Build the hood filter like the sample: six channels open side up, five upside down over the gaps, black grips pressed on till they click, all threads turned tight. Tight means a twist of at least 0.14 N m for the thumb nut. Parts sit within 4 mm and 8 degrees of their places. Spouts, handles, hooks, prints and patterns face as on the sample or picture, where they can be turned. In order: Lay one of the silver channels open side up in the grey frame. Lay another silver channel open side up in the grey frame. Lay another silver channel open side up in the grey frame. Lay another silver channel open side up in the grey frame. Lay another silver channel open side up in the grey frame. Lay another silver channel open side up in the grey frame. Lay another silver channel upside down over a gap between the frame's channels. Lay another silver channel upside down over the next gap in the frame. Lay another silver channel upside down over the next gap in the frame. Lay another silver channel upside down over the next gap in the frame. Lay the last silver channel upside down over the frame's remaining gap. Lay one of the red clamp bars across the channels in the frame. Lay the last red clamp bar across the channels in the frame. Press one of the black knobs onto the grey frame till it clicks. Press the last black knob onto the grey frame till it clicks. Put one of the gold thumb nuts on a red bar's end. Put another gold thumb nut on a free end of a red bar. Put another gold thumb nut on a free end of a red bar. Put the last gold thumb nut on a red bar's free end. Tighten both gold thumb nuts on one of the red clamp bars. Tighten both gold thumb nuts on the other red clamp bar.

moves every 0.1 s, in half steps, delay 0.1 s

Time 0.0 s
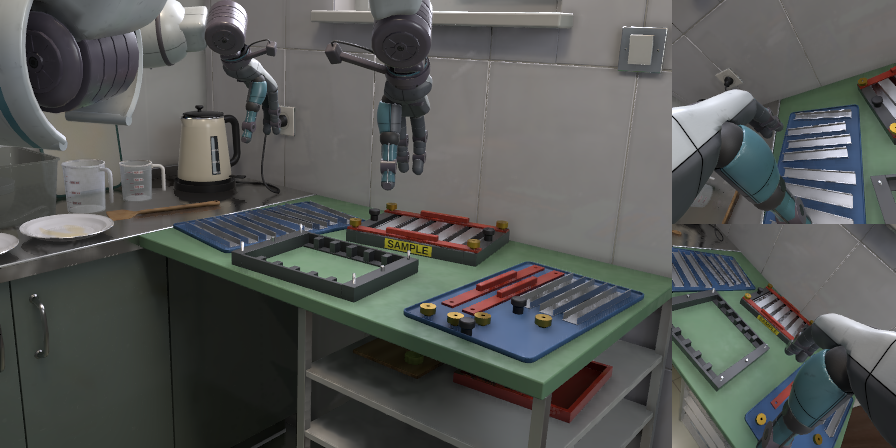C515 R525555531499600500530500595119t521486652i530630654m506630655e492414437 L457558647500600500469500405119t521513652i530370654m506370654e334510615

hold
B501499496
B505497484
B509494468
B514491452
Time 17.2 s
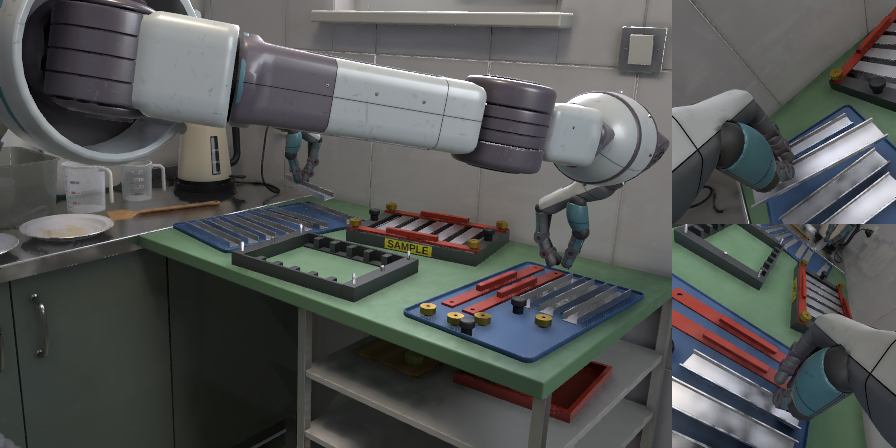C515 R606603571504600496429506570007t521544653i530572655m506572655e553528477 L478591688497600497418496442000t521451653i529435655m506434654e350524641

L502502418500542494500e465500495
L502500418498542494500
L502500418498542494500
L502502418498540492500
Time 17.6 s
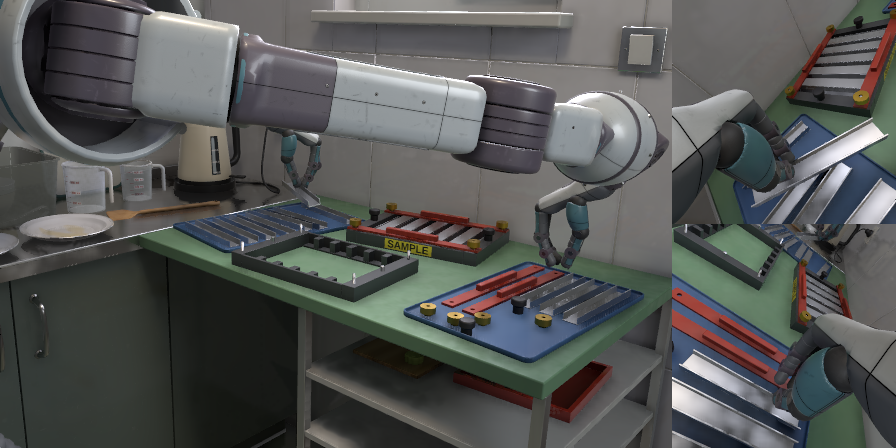C515 R606603571504600496429506570007t521544653i530572655m506572655e553528477 L479591671501600498405500468000t521451653i529435655m506434654e344524640

L502502418500542492500
L502502418500542494500
L500502419500542494500
L503500420498540494500e498506499
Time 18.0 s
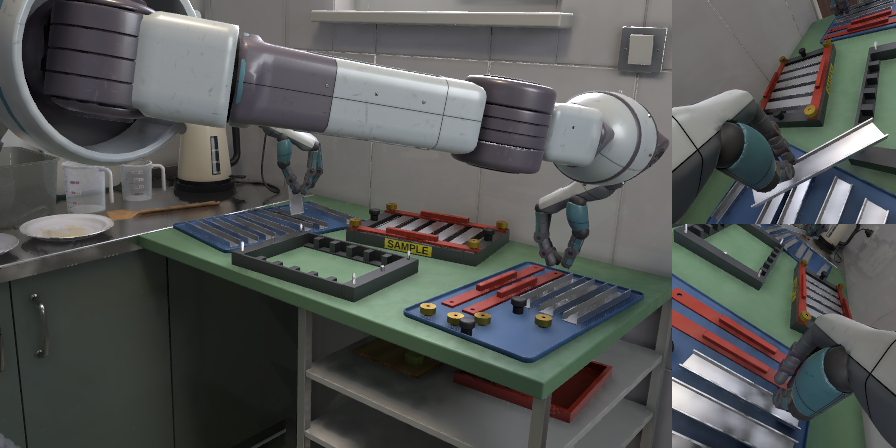C515 R606603571504600496429506570007t521544653i530572655m506572655e553528477 L479591655505600499400505496000t521451653i529435655m506434654e340526639

L503502420498540494500e498506499
L504502418498542494500e504510499
L502502418500542494500e506514498
L504502418500542494500e510516499
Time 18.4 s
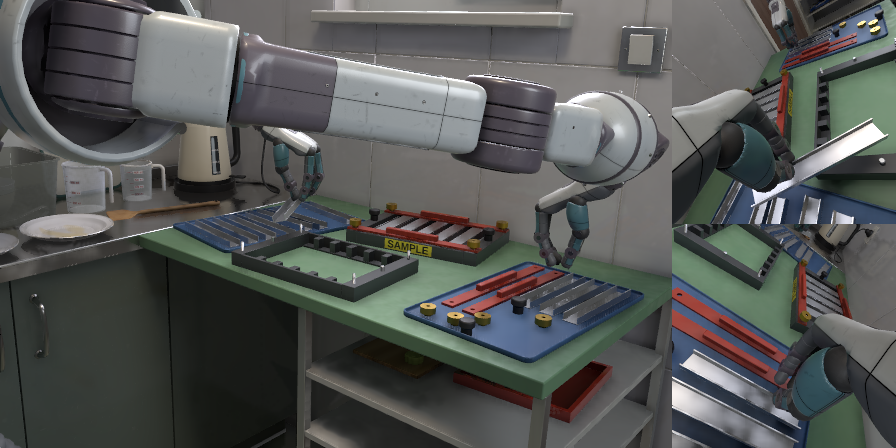C515 R606603571504600496429506570007t521544653i530572655m506572655e553528477 L480591639509600497403509524000t521451653i529435655m506434654e339528639

L502502418500542494500e515516500
L502504418498542494500
L503504422498540494500
L503518435499532496500
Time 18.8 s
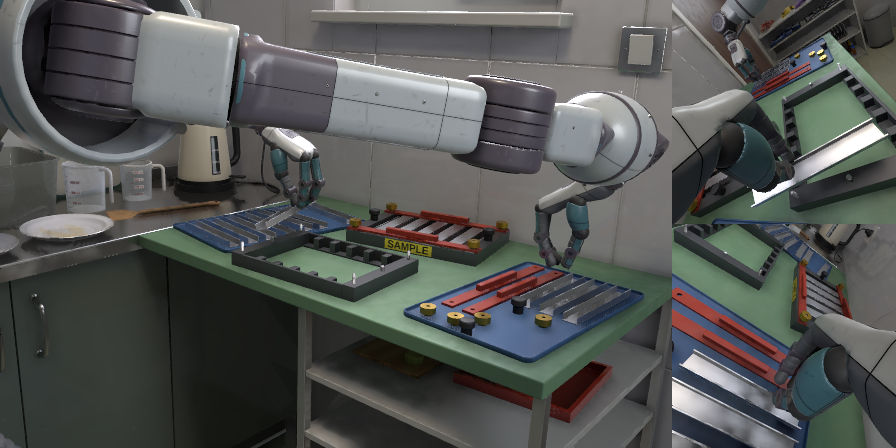C515 R606603571504600496429506570007t521544653i530572655m506572655e553528477 L481591623512599495415513551000t521451653i529435655m506434654e341531638

L503538458499522498500
L501548481499510498500
L500546494
L499532498e504508499
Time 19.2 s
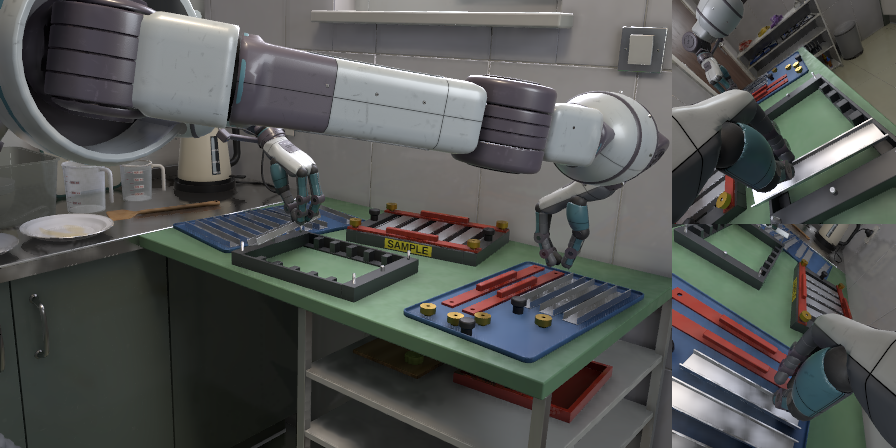C515 R606603571504600496429506570007t521544653i530572655m506572655e553528477 L481598615513599493423515562000t521451653i529435655m506434654e345536638

hold
L500504500
hold
hold
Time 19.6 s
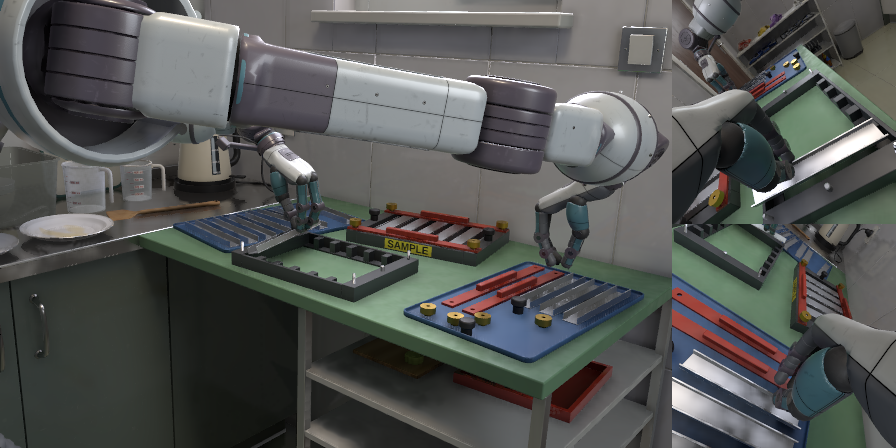C515 R606603571504600496429506570007t521544653i530572655m506572655e553528477 L481601614513599493423515561000t521451653i529435655m506434654e345537638

R500516500 L502500499502502508500
R500530500e496508507 L503500497506502513500
R500538500 L505500496509500516500m500505498
R500532500 L504500499509500516500
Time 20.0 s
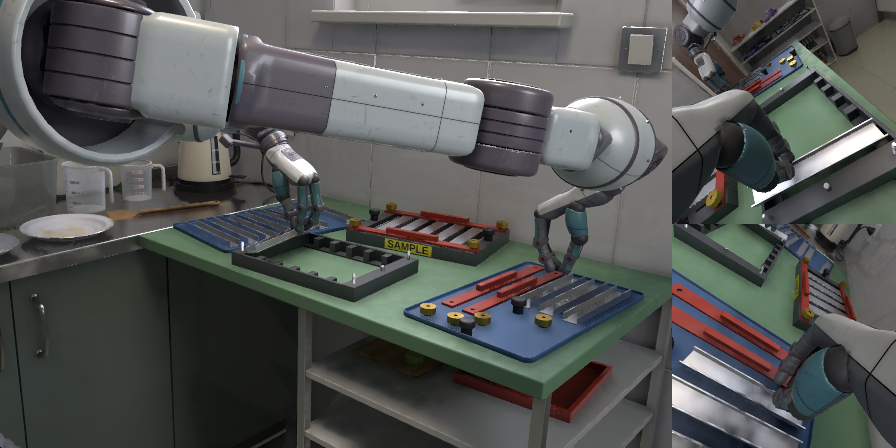C515 R606606571504600496429506570007t521544653i530572655m506572655e552529477 L481601614508600495422509562000t521451653i529435655m506434654e347536638

R498524501 L503500497509500516500
R498516501 L503498497509500516500
R501506498 L503500497509500516500
R503504495 L503500497509500516500
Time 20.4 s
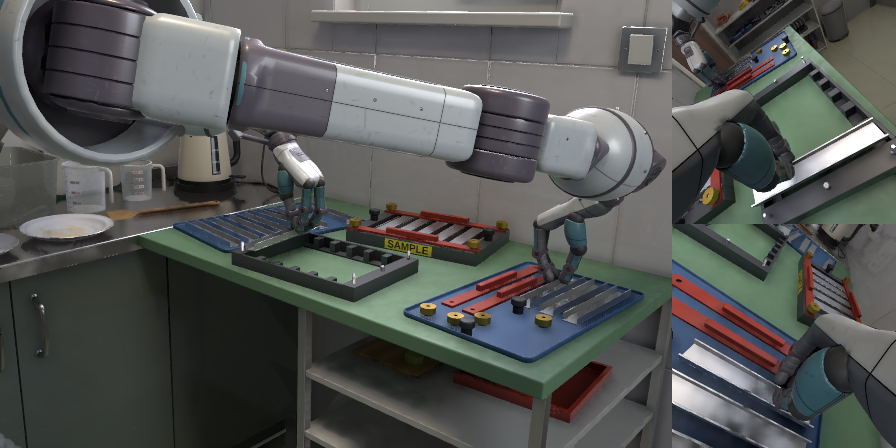C515 R606611571504600496429506570007t521544653i530572655m506572655e552531479 L481602614497600501422496562000t521451653i529435655m506434654e353533640

R503502497500502500500 L503502497509500516500
R500504500 L503502497509500516500
R499504502 L503502497507500510500
R499504502
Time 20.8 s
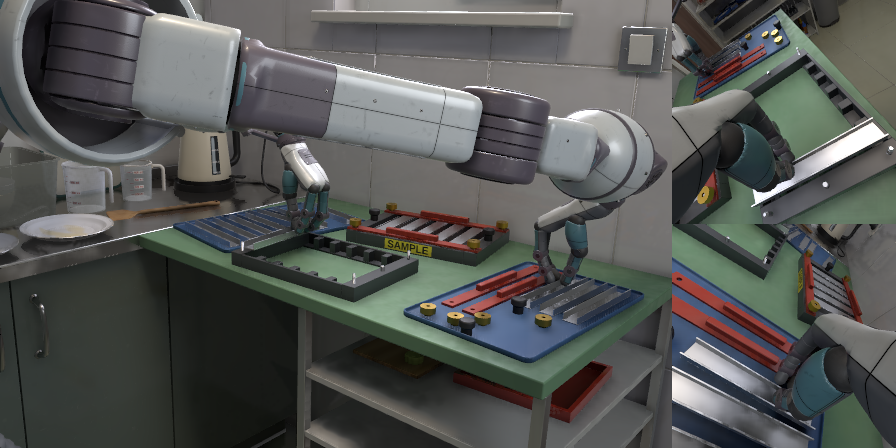C515 R606611570504600496430506571007t521544653i530572655m506572655e552532478 L481602614486599507423484562000t521451653i529435655m506434654e360531640

hold
R498500501
hold
hold
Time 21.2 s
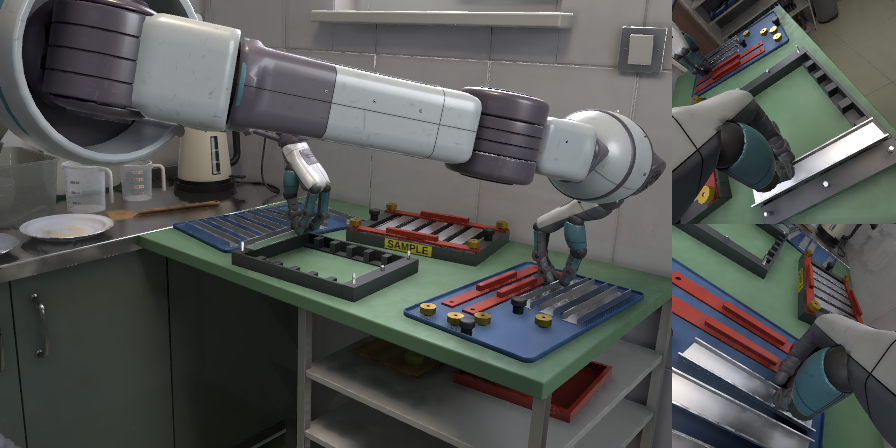C515 R606612570504600496430506571007t521544653i530572655m506572655e551532479 L481602614485599508423483562000t521451653i529435655m506434654e361531640

hold
L500498500
hold
L500496500498500499500
L498496501497500497500
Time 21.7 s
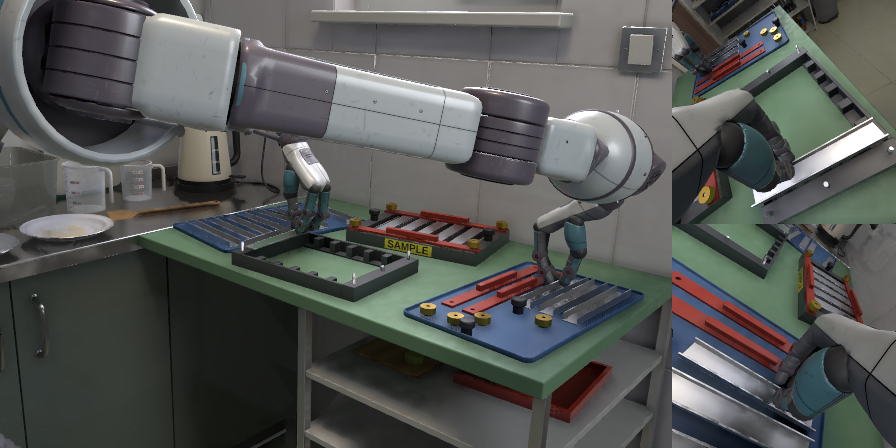C515 R606612570504600496430506571007t521544653i530572655m506572655e551532478 L481602614485599508423483562000t521451653i529435655m506434654e361531640

L497498503490500488500
L495498504486500479500e455514496
L493500506483500478500
L493500506486502481500
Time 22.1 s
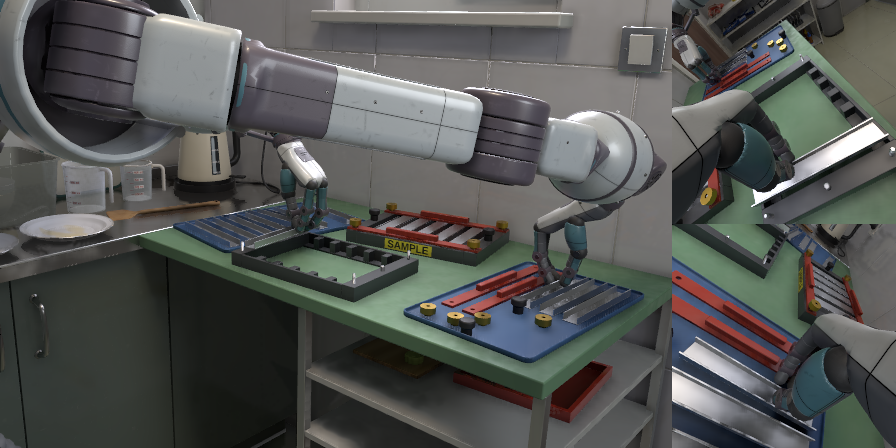C515 R606612570504600496430506571007t521544653i530572655m506572655e552532478 L481601614495600501422495563000t521451653i529435655m506434654e356532640

hold
L500502500496500495500
hold
hold
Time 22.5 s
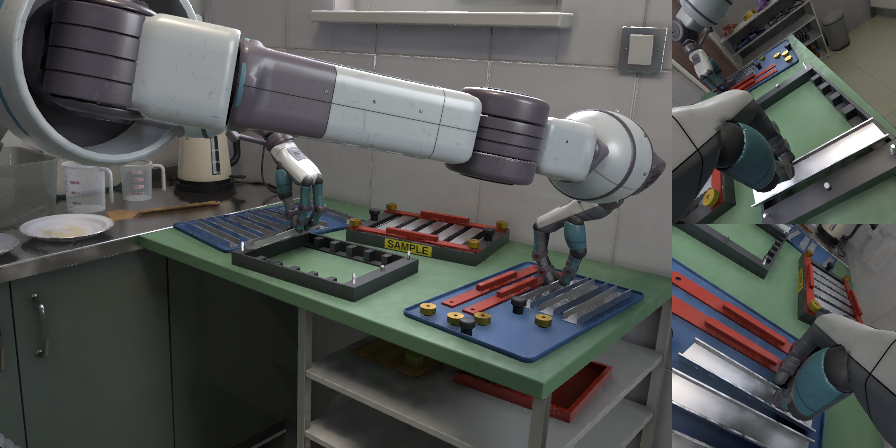C515 R606612570504600496430506571007t521544653i530572655m506572655e552532478 L481601614502600496422504563000t521451653i529435655m506434654e351535639

hold
L499496502498500499500
L497492503496498495500
L498498501496498495500
L498506499
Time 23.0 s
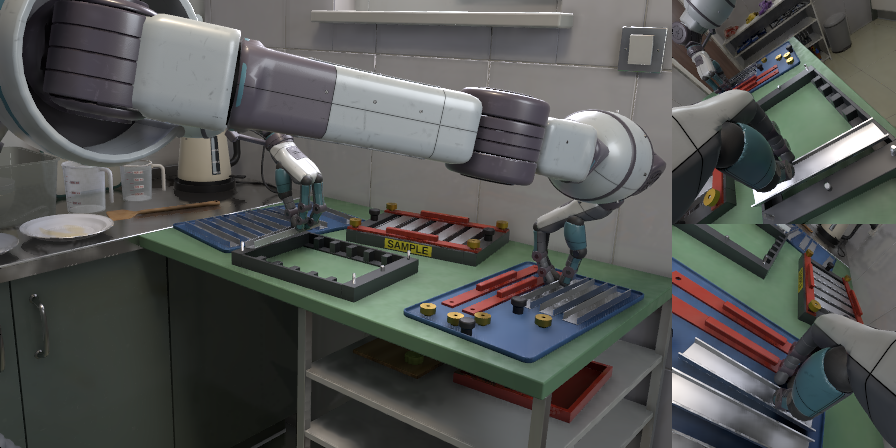C515 R606612570504600496430506571007t521544653i530572655m506572655e552532478 L481600615503600495422506563000t521451653i529435655m506434654e350535639

L501514498
L502514499
L499512496
L497506497
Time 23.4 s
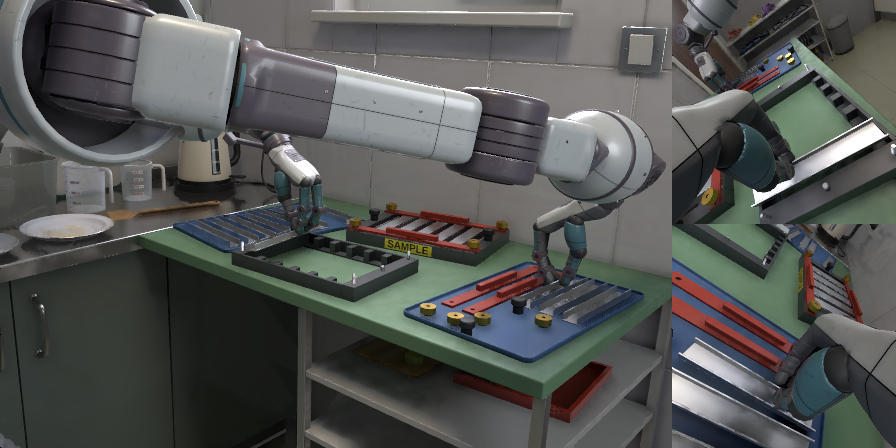C515 R606612570504600496430506571007t521544653i530572655m506572655e552532478 L481602614505600494422507562000t521451653i529435655m506434654e349536639

L498508499497500503500t501483494i500512495m500505498
L501512502495500504500
L499512504495500504500
L498508507499500502500
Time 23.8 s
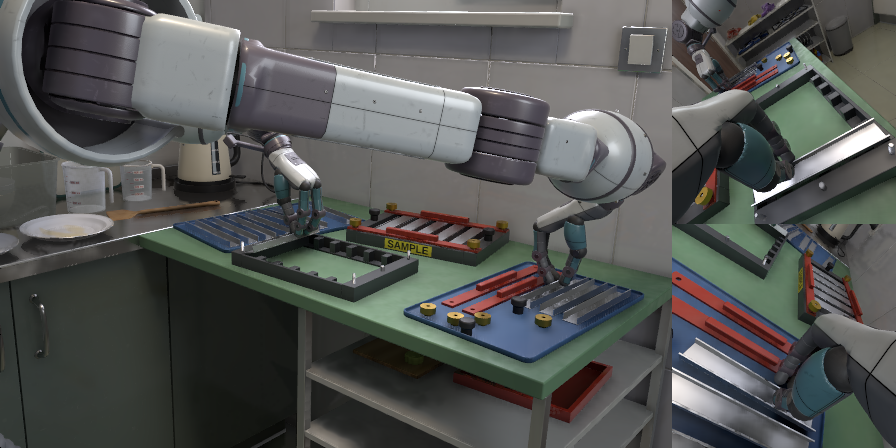C515 R606612570504600496430506571007t521544653i530572655m506572655e552532478 L481604614503600492422507562000t521451653i530435655m506434655e350537638

L501508502507500509500e518488503
L507516494513500515500e535482507
L512524490519502522500e554480508
L510530491519502524500
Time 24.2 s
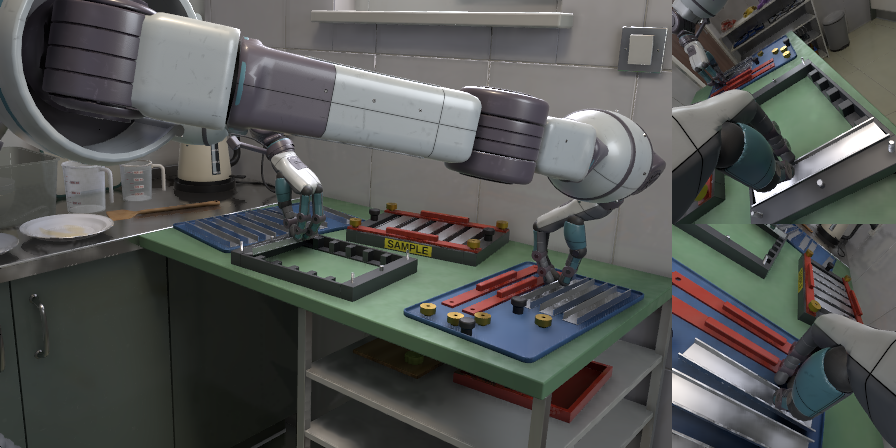C515 R606611570504600496430506571007t521544653i530572655m506572655e551532479 L481606614498600495422501562000t521451653i530435655m506434655e353536639

L507518496513500517500
hold
hold
hold
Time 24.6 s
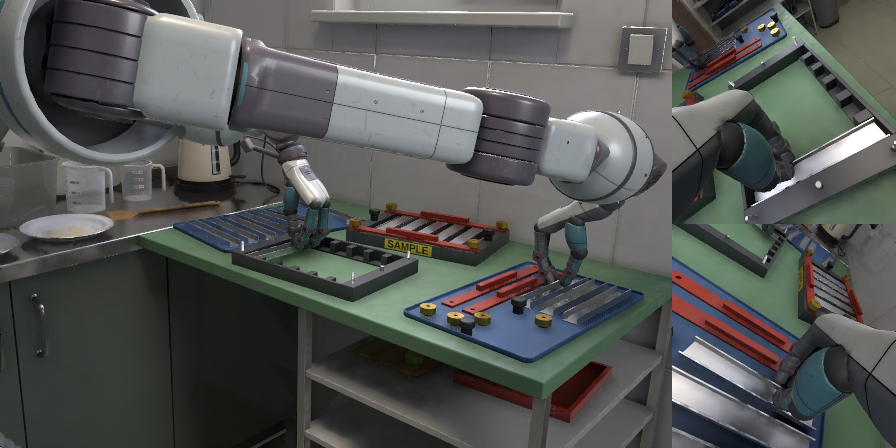C515 R606612570504600496430506571007t521544653i530572655m506572655e551532479 L482611614486599504423486562000t521451653i530435654m506434655e361534640

hold
Rt500503501i500497500m500496500 L502500499t501491497i500505498m500502499
Rt500504501i500495500m500495500 Lt499500500i500501500m500501500
Rt500505500i500495500m500494500 Lt500501500i500499500m500499500
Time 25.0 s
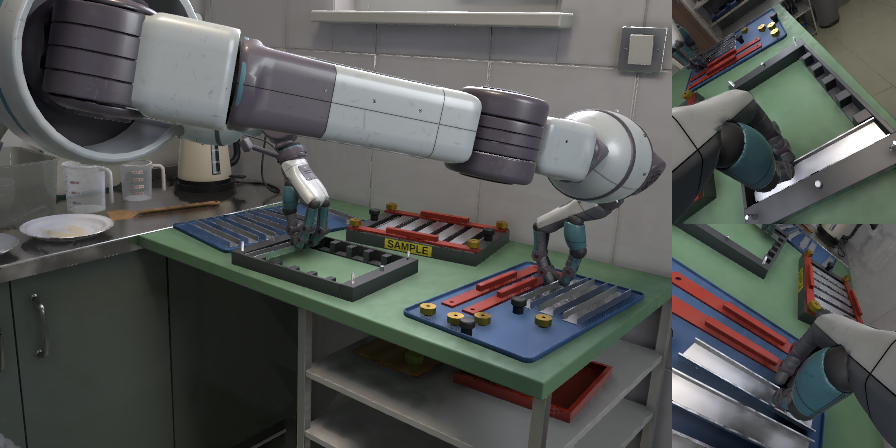C515 R606612570504600496430506571007t521544653i530571655m506571655e551532479 L481610614486599504423487562000t521451653i530435655m506434655e361534640

Rt500506500i500495500m500495500
Rt501506498i500497499m500498499 Lt500501500i500498500m500498500
Rt501512496i500493497m500497498 Lt500504500i500495500m500495500
Rt502519492i500490495m500495496 Li500495500m500495500
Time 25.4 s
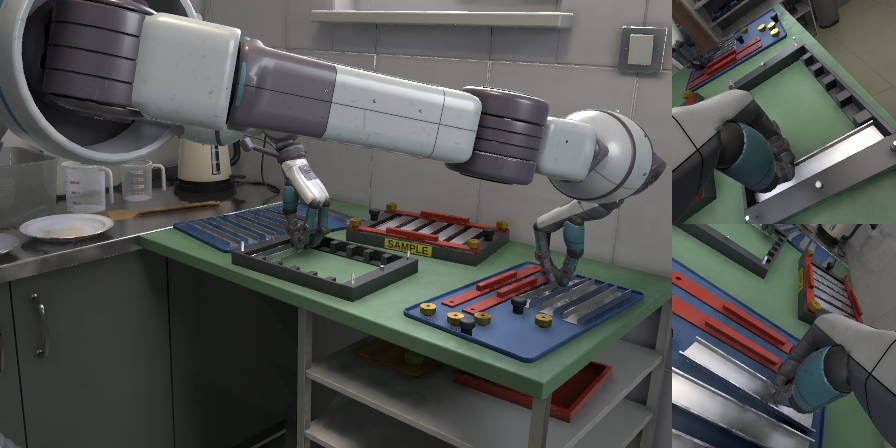C515 R606612570504600496430506571000t521548654i530567655m506566655e551532479 L481610614486599504423487562000t521452653i530434655m506433655e361534640

Lt500502500i500496500
Rt502518494i499489496m501494497
Rt502517494
R500490500m501493497 L500488500
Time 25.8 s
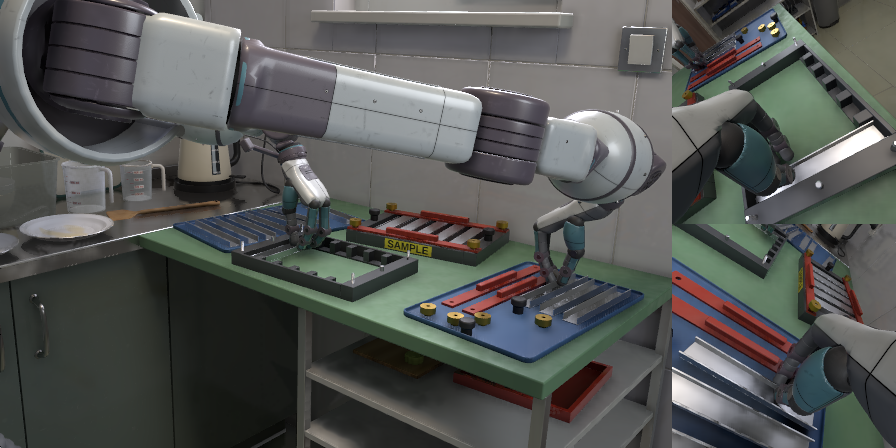C515 R606612570504600496430506571000t521550653i530567654m506567654e551532479 L481610614486599504423487562006t521456653i530429655m506428655e361534640

R500474500 L500468500
R498452501 L501442504500498500500
R496434499 L498422509500494500500e491462507
R486428502 L496424524502486499500
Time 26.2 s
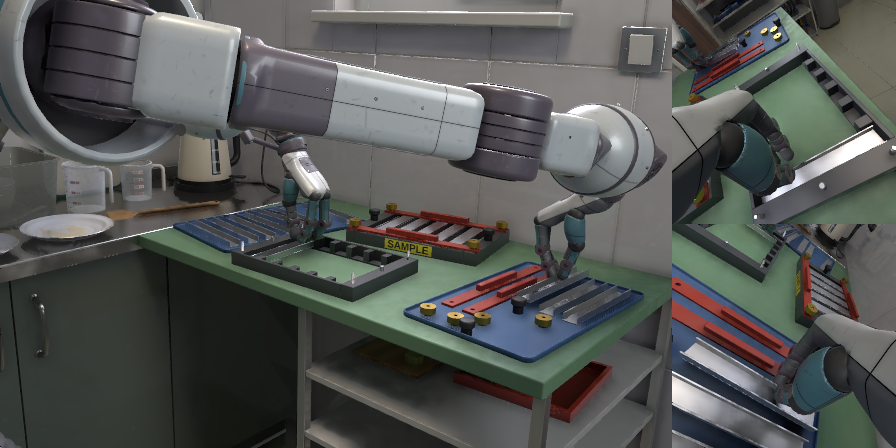C515 R606607571504600496430506571000t521550653i530567655m506567654e552530477 L482605614486599504422487561006t521455653i530429655m506428655e360532640

R468432505502498501500e514464461 L498442544502472499500
R442450508503496503500e513474449 L496472559502462499500
R424464511505496505500e513482442 L498488567501458498500
R411480515505496505500 L497500569501458498500
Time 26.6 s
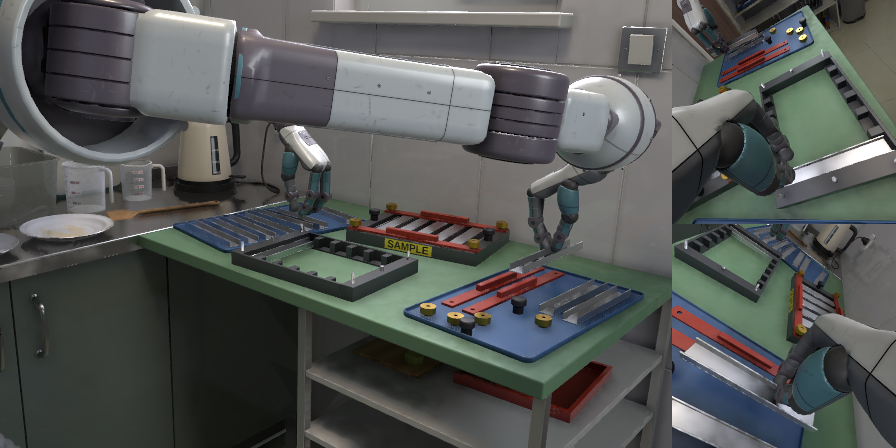C515 R600594571504600497429505570000t521550653i530567655m506567654e555523469 L481593621486599503413486547006t521455653i530429655m506428655e356526641

R404492514505494505500 L496502568501458498500
R400498515506494507500 L496500568503458497500
R399502516506494507500e503506466 L496500568503460497500
R397500516506496507500e502504470 L498500567503460497500e481490499
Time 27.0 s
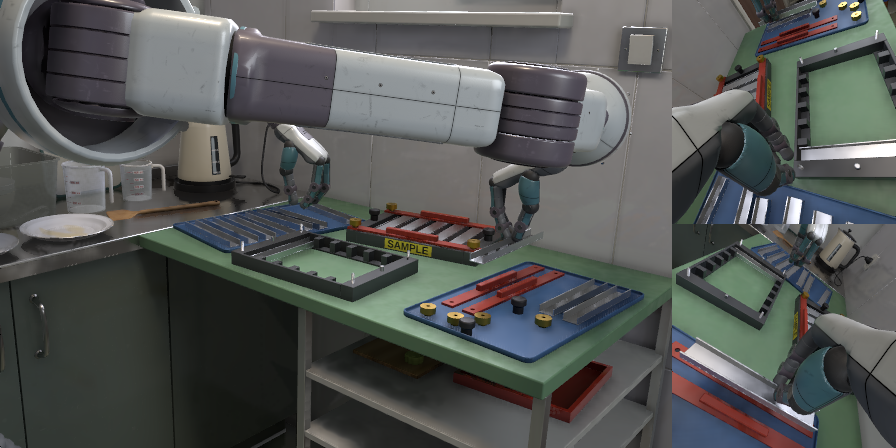C515 R581591574502600500426501568000t521550653i530567655m506567654e556523459 L480593635487599500403487520006t521455653i530429655m506428655e350525641

R397500516506494507500e499508475 L498500567503458497500
R399500516507494509500e498510480 L496498568503458497500
R398504514507494509500e500510484 L496502566503458497500
R399502516506496507500e499510490 L496502568503458497500
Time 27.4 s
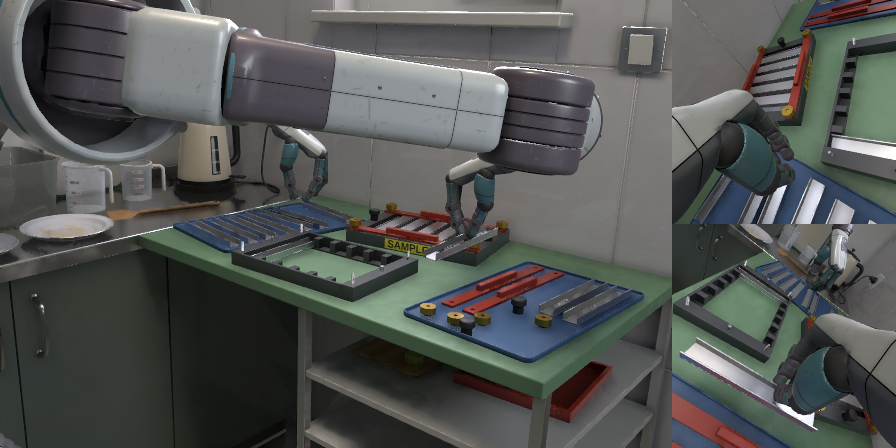C515 R560591577498600504424496565000t521550653i530567655m506567654e557524454 L480592649489599497401489491006t521455653i530429655m506428655e347523641

R397500518508496506500e499510490 L498498567503458497500
R399500518508494506500i500488495e499510496 L496500568504460499500
R398504514506494507500e498512501 L496502566504460499500
R406504514505494505500e498510507 L498502567503458497500
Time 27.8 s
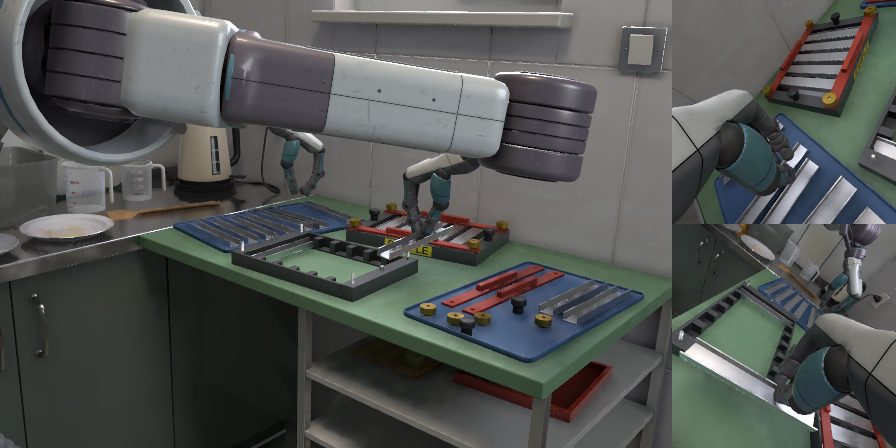C515 R539591580494599509422490562000t521550653i530567655m506567654e557526452 L479593662491600496408490462006t521455653i530429655m506428655e347523641

R416512513505496505500e498512507 L497506565501458498500
R436522510 L496522561502460499500
R460532507503498503500 L499540554504466499500
R480536503 L499552540504476499500
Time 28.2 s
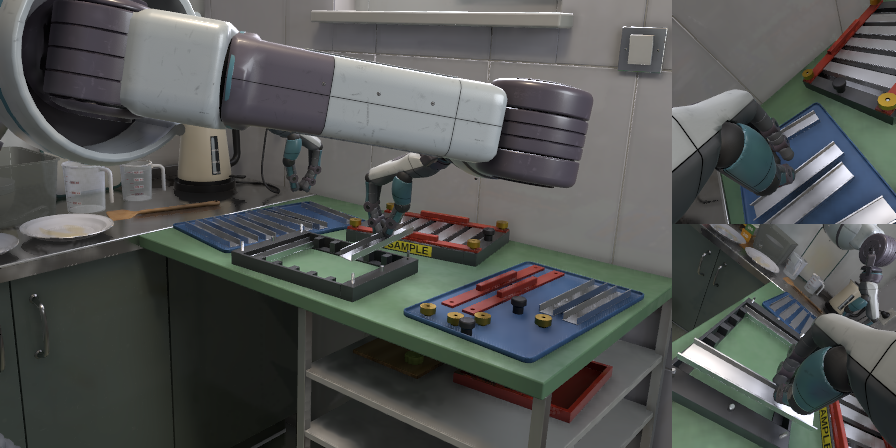C515 R522593583492599512421486560000t521549653i531566654m506567654e556528453 L478594675494600495422492438006t521455653i530429655m506428655e349523641

R494538502 L500550521502488499500
R500526500 L501534504
L499516498
R499502498
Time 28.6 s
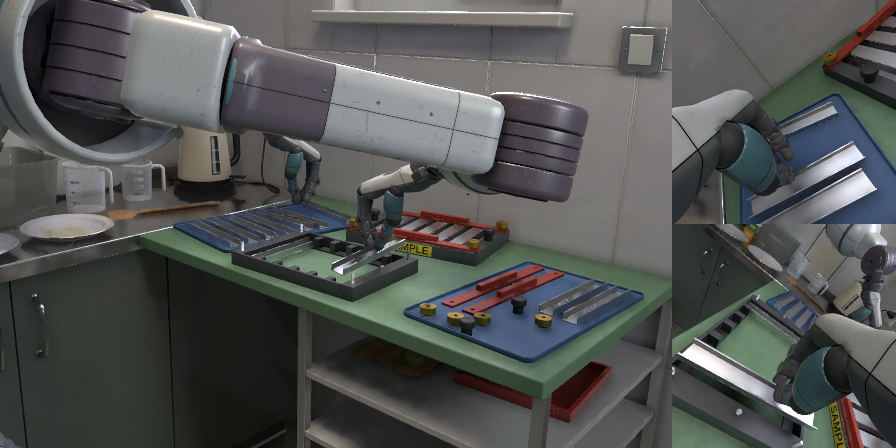C515 R520600584491599512421485559000t521549653i531566654m506567654e555532454 L478603681495600495430493429006t521455653i530429655m506428655e351528640

hold
hold
R502508499502502506500 L499518498
R502514499505504509500 L499532498500498500500
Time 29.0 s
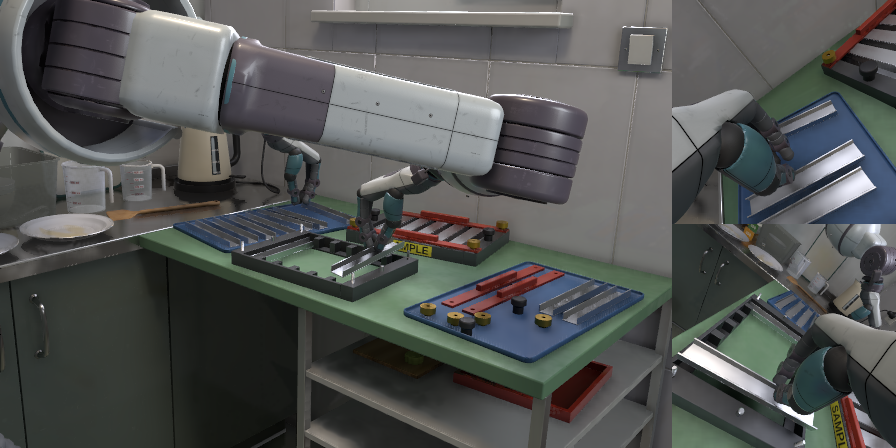C515 R519600583491599513421485559000t521549653i531566654m506567654e555532454 L478603681495600495430493429006t521455653i530429655m506428655e351528640

R501520498 L499538496
R500514500503500503500 L501530498e506506500
R498508499 L499522498
R497506497e501496496 L498518499
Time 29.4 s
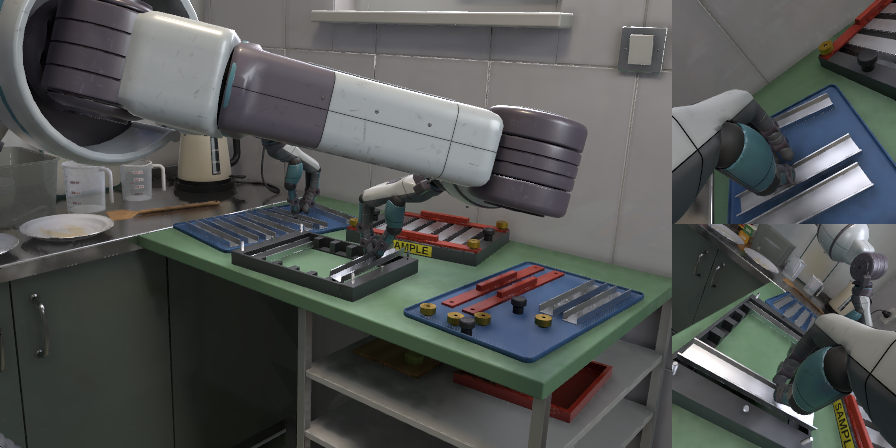C515 R519603583486598515422480560000t521549653i531566654m506567654e555536452 L478610680495600495430493429006t521455653i530429655m506428655e351530640

R499508498496500501500
R502510499495500504500 L500504500501500502500
R504510501495500504500
R506510498
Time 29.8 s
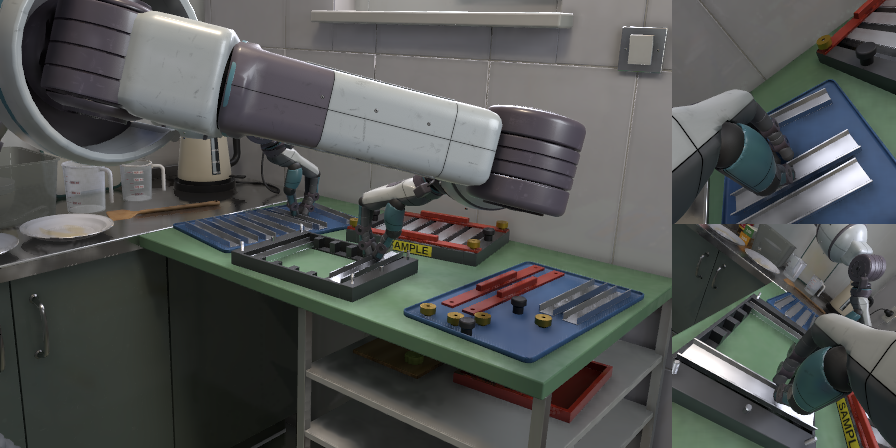C515 R519605583485598513422480560000t521549653i531566654m506567654e555536453 L478612680495600496430493429006t521455653i530429655m506428655e352530640

R501510502494500493500
R493516504487500485500
R490522507481500478500
R490526507481500476500
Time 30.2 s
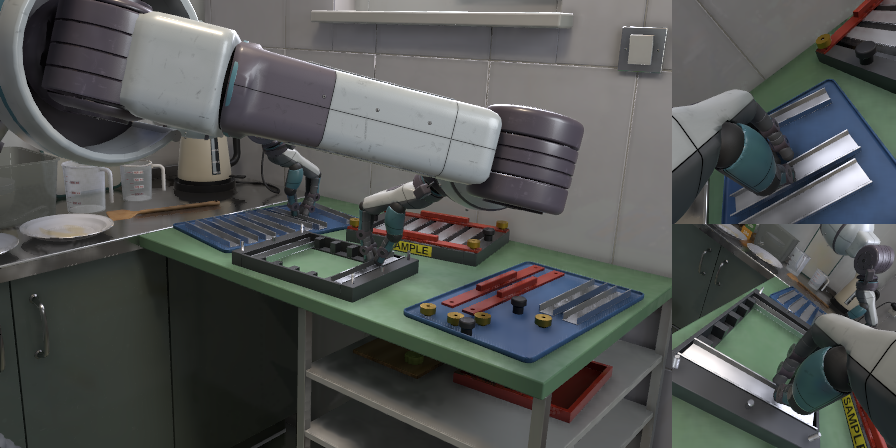C515 R519608583491599507422488561000t521549653i531566654m506567654e555533458 L478612680494600496430493429006t521455653i530429655m506428655e352530640

R495518505487500483500
hold
hold
hold
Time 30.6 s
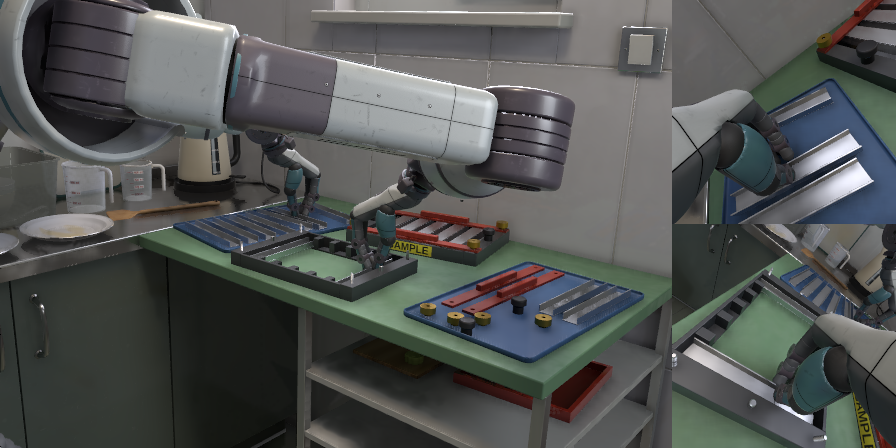C515 R519611584500600499421501561000t521549653i531566654m506567654e555531462 L478612680494600496430493429006t521455653i530429655m506428655e352530640

hold
Rt501509498i499494498m500497499 Lt501497500i500504500m500504500
Rt501500500i500499500m500499500 Lt501495500i500505500m500506500
Rt500499500i500501500m500501500 Li500505500
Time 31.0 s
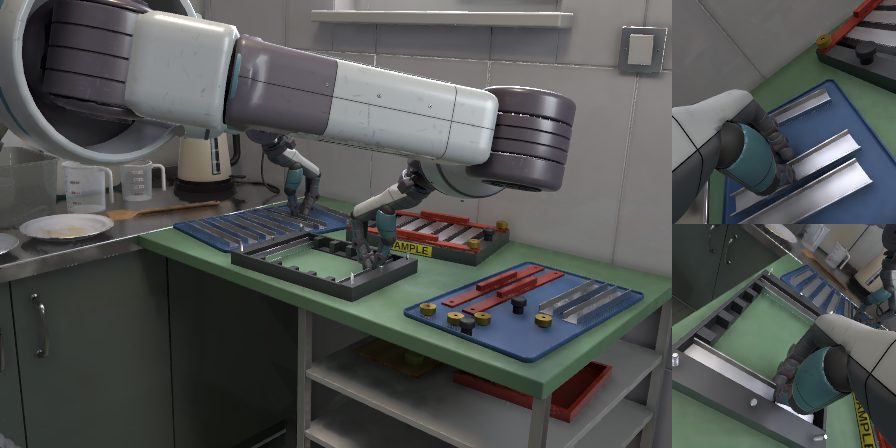C515 R519611583500600499421501561000t521549653i531566654m506567654e555531462 L478612680494600496430493429006t521455653i530429655m506429655e352530640

R500500500 Lt500496500i500505500m500505500
Rt500500499i500501499m500501499 Lt500495498i500504498m500502498
Rt500500499i500501500m500502500 Lt501488495i500507496m501504497
Rt500497500i500504500m500504500 Lt502482493i499510495m501505496
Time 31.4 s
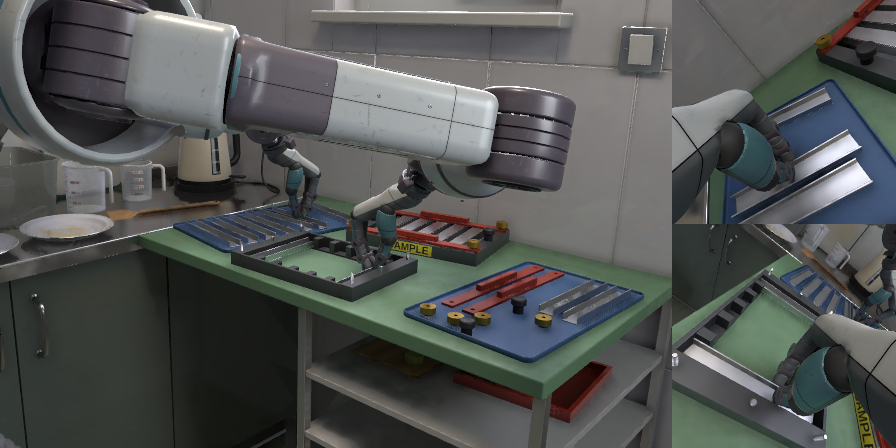C515 R519611583500600499421501561001t522547653i531568655m506568655e555531462 L478612680495600496430493429000t521453654i530434655m505433655e352530640

Rt500497500m500503500 Lt502483494
Rt500498500i500502500
Lt502485495m500505498
R500492500t500499500e502488499 L499488498i500511496
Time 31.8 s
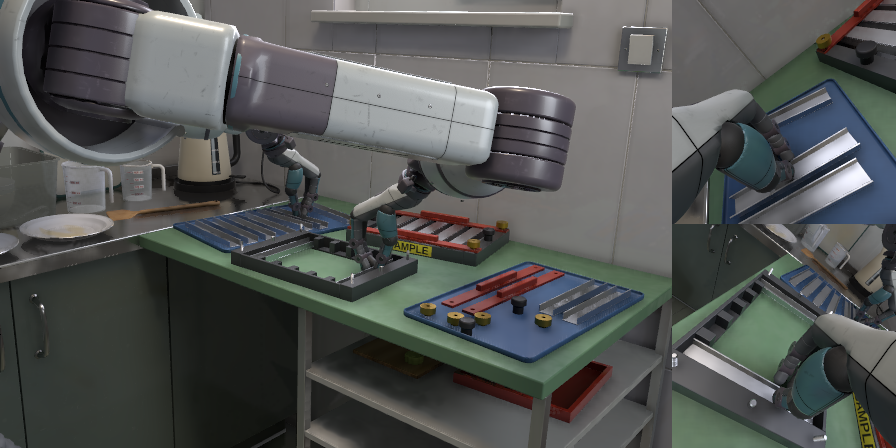C515 R519611583500600499421501561006t521545653i531571654m506571654e555531462 L478612680494600496430493429000t522451652i529433654m506433654e352530640

R500476500 L499468498
R502458499 L500440500
R507444496 L499418498
R519438493i499500500 L500414485499508498500
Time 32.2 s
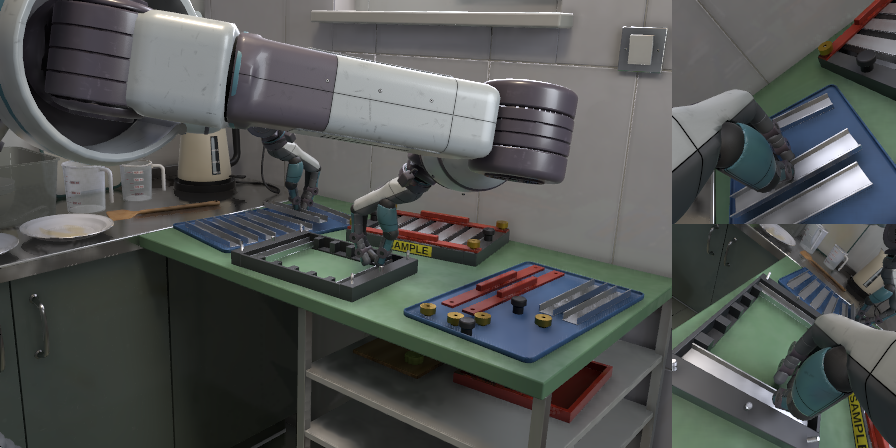C515 R519607584500600499421501561007t521544653i531571655m506571654e555528462 L478606680495600496430493429000t522451653i530434654m506433654e351528640

R532440489499502498500e505468482 L503428460501520496500e476470503
R550452484e506468478 L504454441501532496500
R565462480500504500500 L503478429501538496500
R580476475498504501500 L504496424500540494500
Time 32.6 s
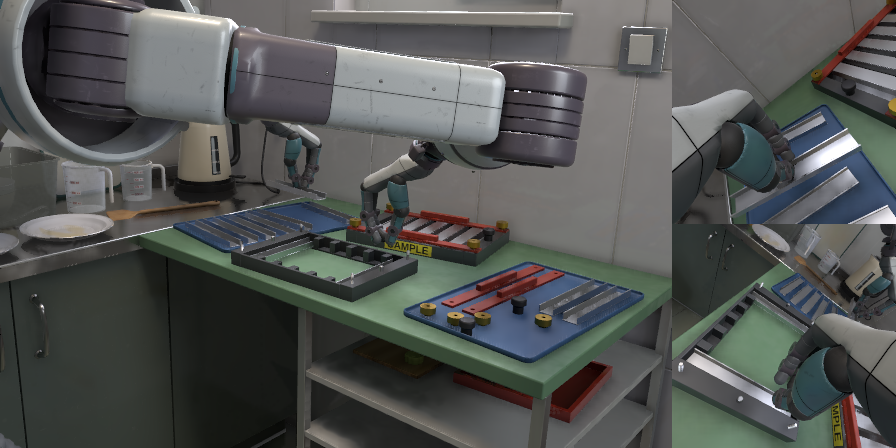C515 R525596581501600500422501562007t521544653i530571655m506572654e557522458 L478592673496600497422495437000t522451653i530434654m506433654e347523640

R586490474 L505502422500542494500
R588498471498502499500e501496481 L505502422500542494500
R588502471498504499500e501494481 L505502422500542494500
R588498473499504498500e501494483 L505502420498542494500
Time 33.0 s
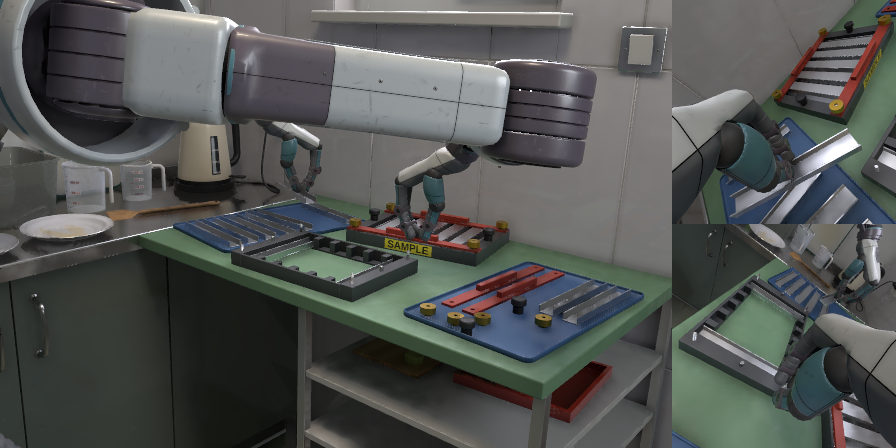C515 R542593576501600499423502564007t521544653i530571655m506572654e557522453 L479591658500600499408499462000t522451653i530434654m506433654e342523640

R588502471499504498500e501500487 L505502420498542494500
R588500471499504498500e501498489 L505502422498542494500
R588498471497504497500 L505502422500542494500
R586502472497504497500 L505504422500542494500
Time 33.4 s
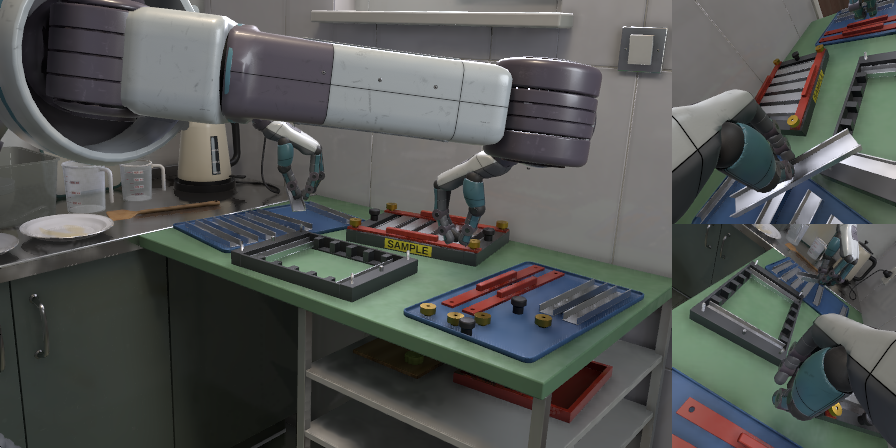C515 R559592571502600498425502566007t521544653i530571655m506572654e557521450 L481591642504600499401504490000t522451653i530434654m506433654e340524639

R586498474 L505500422500542494500e506504500
R586500472499504498500 L506500424498542494500e511504501
R588500473499504498500 L507502421498542494500e517508501
R588502473498504499500 L505502422500542494500
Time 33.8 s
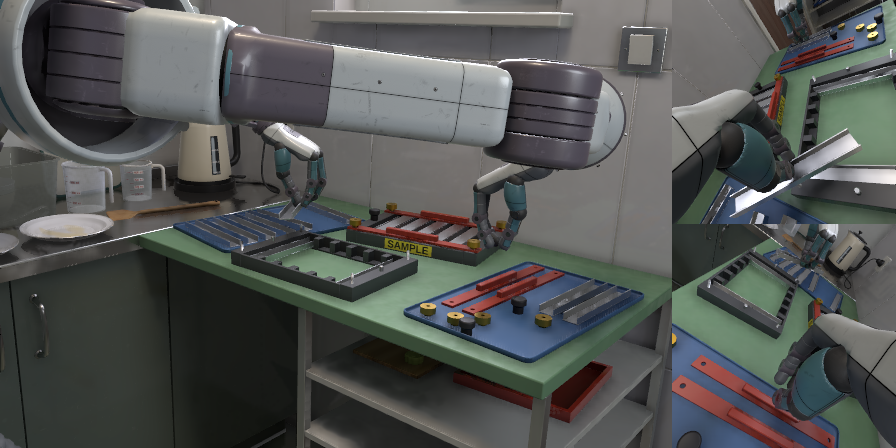C515 R577593565502600497426504567007t521544653i530571655m506572654e557521450 L482591626508600498402508519000t522451653i530434654m506433654e340525639

R586504474498504499500 L505502422500542494500
R582512473e498500521 L506504424500542494500
R576522475499504496500 L506506424498542494500
R567530479 L505518436499534496500
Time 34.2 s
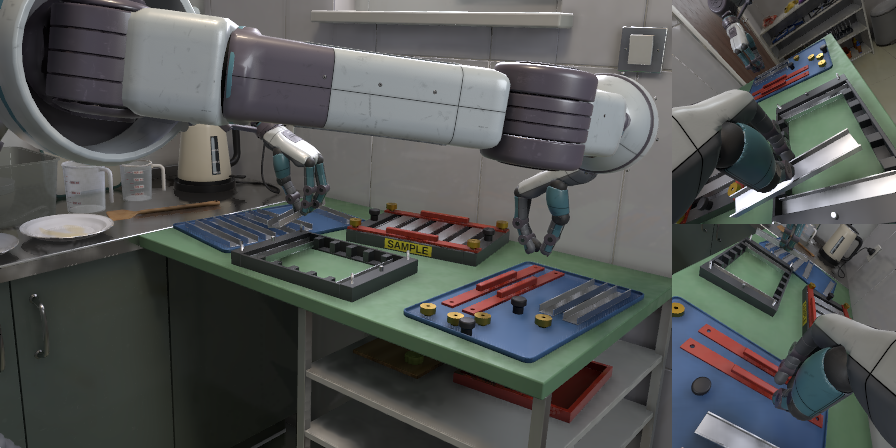C515 R594594560502600497428504569007t521544653i530571655m506572654e557522454 L483591611511599497412512547000t522451653i530434654m506433654e344528639

R553538483 L503540458499522498500
R536538488 L503550481499512498500
R517534495 L499550496e508516498
R506522498 L500532500e504508499
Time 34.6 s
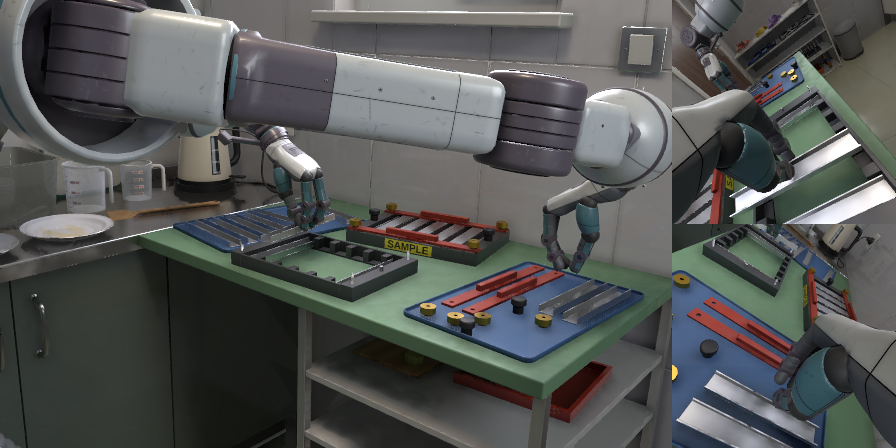C515 R606601556503600496429505570007t521544653i530571655m506572654e556526459 L484598601513599494422513561000t522451653i530434654m506433654e348534639

hold
R500502500499502498500 L499502498
L500500500
hold
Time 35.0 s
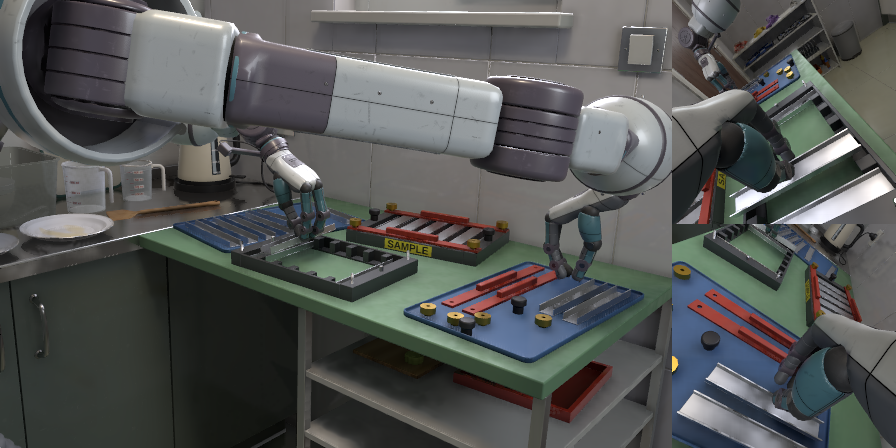C515 R606603556504600496429505571007t521544653i530571655m506572654e556527460 L484602601513599494423514562000t522451653i530434654m506433654e349535639

R500502500
R501516502 L499506498496500495500
R501530502 L501514496495500491500
R499536502498500501500 L499520496496500493500
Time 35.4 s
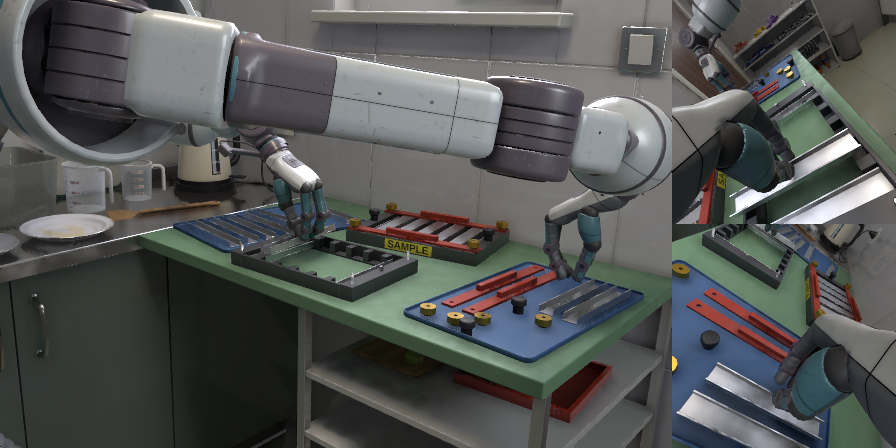C515 R607604556504600496430506571007t521544653i530571655m506572654e556527460 L484602601514599493423515562000t522451653i530434654m506433654e348535639

R501530502e497508511 L499516498
R500524500e498504509 L498510499499500498500
R501518498 L497506497
L498506499496500501500
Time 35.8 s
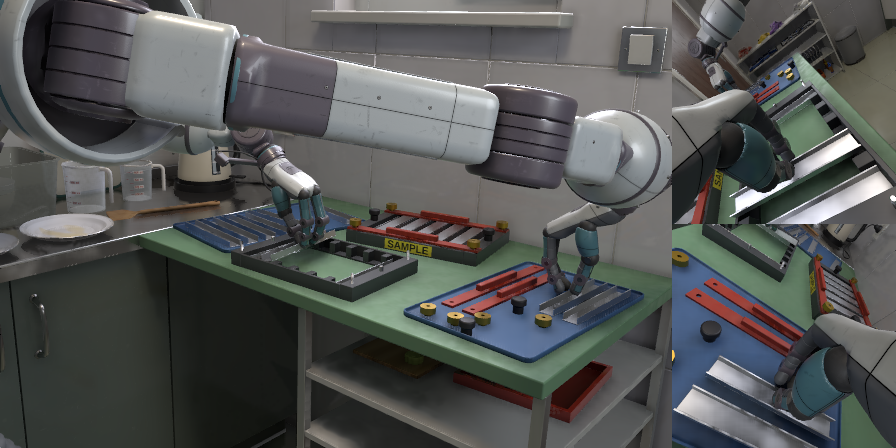C515 R607611556504600495430506571007t521544653i530571655m506572654e555530463 L484606600518598491423519562000t522451653i530434654m506433654e347538638

L500510500495500505500
L499508504495500505500
L499506504
L501512502506500507500
